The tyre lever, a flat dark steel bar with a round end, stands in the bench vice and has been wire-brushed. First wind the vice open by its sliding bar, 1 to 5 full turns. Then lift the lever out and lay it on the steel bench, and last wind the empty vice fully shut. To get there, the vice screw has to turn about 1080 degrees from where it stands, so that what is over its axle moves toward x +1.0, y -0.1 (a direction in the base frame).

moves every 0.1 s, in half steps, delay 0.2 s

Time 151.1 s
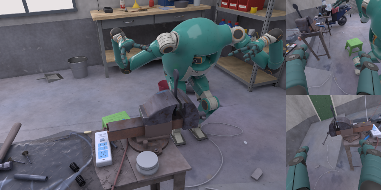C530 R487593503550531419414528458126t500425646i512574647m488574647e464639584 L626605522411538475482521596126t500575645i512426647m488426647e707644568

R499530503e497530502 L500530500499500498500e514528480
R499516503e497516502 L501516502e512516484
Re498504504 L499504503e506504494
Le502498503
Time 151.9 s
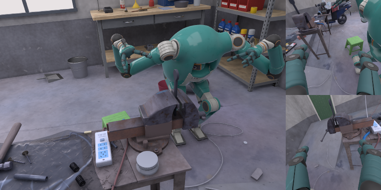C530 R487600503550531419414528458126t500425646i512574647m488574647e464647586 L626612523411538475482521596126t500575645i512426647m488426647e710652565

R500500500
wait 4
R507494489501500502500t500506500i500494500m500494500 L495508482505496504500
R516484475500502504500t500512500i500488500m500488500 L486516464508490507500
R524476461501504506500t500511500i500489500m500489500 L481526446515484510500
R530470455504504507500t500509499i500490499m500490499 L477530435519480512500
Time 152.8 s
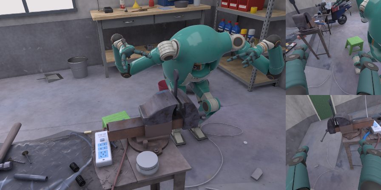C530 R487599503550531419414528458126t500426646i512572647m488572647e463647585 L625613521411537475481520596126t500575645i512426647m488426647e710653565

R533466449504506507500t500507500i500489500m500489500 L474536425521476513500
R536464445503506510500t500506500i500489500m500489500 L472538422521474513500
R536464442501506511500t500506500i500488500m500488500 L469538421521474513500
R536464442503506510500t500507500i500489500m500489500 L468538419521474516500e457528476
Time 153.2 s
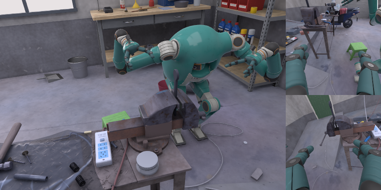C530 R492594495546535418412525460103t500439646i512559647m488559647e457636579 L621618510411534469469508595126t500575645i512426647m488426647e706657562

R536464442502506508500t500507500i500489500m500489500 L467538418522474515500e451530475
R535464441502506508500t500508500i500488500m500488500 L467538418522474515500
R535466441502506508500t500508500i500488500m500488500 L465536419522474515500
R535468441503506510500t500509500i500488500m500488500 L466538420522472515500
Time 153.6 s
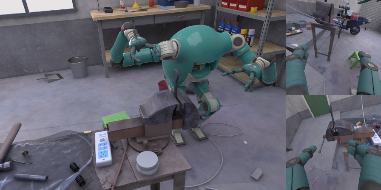C530 R500586482540540418408519465082t500446646i512546647m488546647e452619568 L614626493415531458453489587126t500575645i512426647m488426647e697662557

R535470441501506511500t500509500i500488500m500488500 L463536420522472515500
R535470441501506511500t500509500i500489500m500489500 L462536421522474515500
R534470439503506510500t500512500i500494500m500494500 L462534421522474515500e430516471
R536472438502506508500t500512500i500496500m500496500 L460534422522474515500e424514472
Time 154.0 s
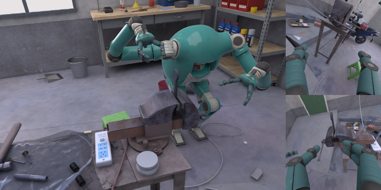C530 R508578468533545417405513470056t500458646i512530647m488530647e452604554 L606635473421530446439467572126t500575645i512426647m488426647e686666551

R535476436502506508500t500512500 L455534422522474515500
R535478436503506510500t500505499i500495499m500495499 L454532423521474513500
R534482435503506510500t500504500i500499500m500499500 L450532425521472513500
R533488433500506509500t500503500 L446530429520474514500
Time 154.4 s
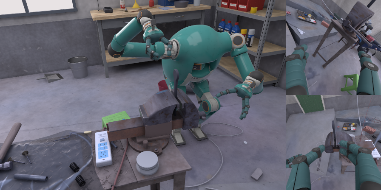C530 R516573454526550417404507474035t500471646i512523647m488523647e457591540 L597642456428531438432449553126t500575645i512426647m488426647e671668545

R527494439499504507500i500502500m500502500 L444524438516480512500
R522502446500502504500 L445520448511486507500
R516506459i500501500m500501500 L451512463506492503500
R511510471 L462506478e461490488
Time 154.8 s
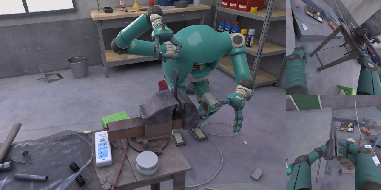C530 R522570440519553417402501478029t500475646i512522647m488522647e465583528 L585649441436534431430436533126t500575645i512426647m488426647e655667538

R504506484 L478500490
R501502495
L500500500
hold
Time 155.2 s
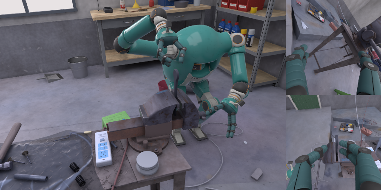C530 R525571434519553417402500478030t500476646i512523647m488523647e468581524 L577651436438536430430435529126t500575645i512426647m488426647e646664535

hold
hold
L483500498
L461500497501500502500
L447496496
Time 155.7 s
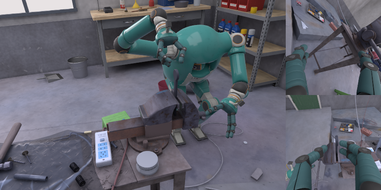C530 R525571433519553417402500478030t500476646i512523647m488523647e468581524 L577651436438535430430435529126t500575645i512426647m488426647e646664535

L442494496
L449490499
L463486503500498500500
L480474505
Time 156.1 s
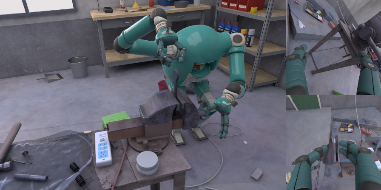C530 R525571433519553417402500478030t500476646i512523647m488523647e468581524 L567650435438535430431434528126t500575645i512426647m488426647e640661533

L494464501
L504452486
L507442468
L511444455t500503499
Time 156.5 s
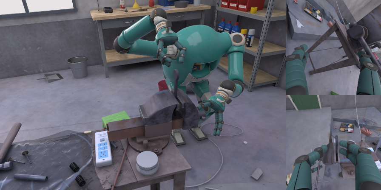C530 R525571433519553417402500478030t500476646i512523647m488523647e468581524 L562646436439536430430434528126t500574646i512426647m488426647e636659532

L516452443e495444464
L518476427499500503500t500504498
L520504422
L521540433
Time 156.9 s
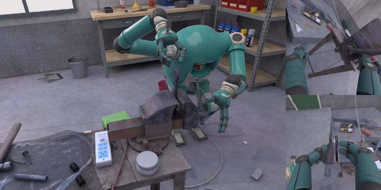C530 R525571433519553417402500478030t500476646i512523647m488523647e468581524 L563635428438535430430434529126t500574646i512426647m488426647e636649524

L517566453t500498501
L506582490t500496502
L496578525
L487556558t500497501e501576546
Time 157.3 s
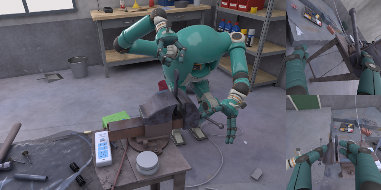C530 R525571434519553417402500478030t500476646i512523647m488523647e468581524 L567638414437534430431434529126t500579643i512426647m488426647e636640519

L482522577t500499501e497578552
L480484578
L479450565t500502499
L487422533t500506497
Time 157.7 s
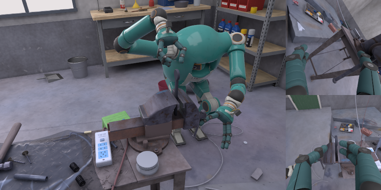C530 R525571433519553417402500478030t500476646i512523647m488523647e468581524 L566652420438534430431433528126t500573646i512426647m488426647e636653527

L494412501t500509496
L504420463t500513495
L513442435t500513495
L522488421t500508496
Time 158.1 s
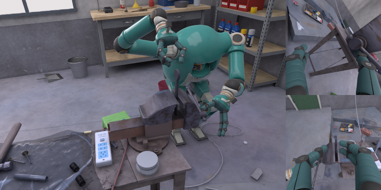C530 R525571433519553417402500478030t500476646i512523647m488523647e468581524 L564640430438535430430434528123t500567648i512426647m488426647e636654528

L522528425e492452474
L516560452
L507576484t500497502
L499574523t500496502
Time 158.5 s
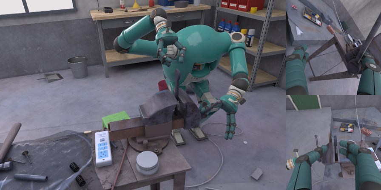C530 R525571434519553417402500478030t500476646i512523647m488523647e468581524 L567637416438535430431434529126t500582642i512426647m488426647e636641520

L488562555t500495503
L481522575t500496502
L478490579e492560546
L481450564
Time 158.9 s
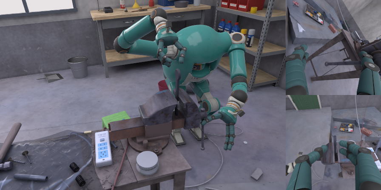C530 R525571433519553417402500478030t500476646i512523647m488523647e468581524 L568650417438535430431433528126t500578644i512426647m488426647e636650525

L485424538
L496412500t500508497
L504416466t500510496
L513440438t500512495
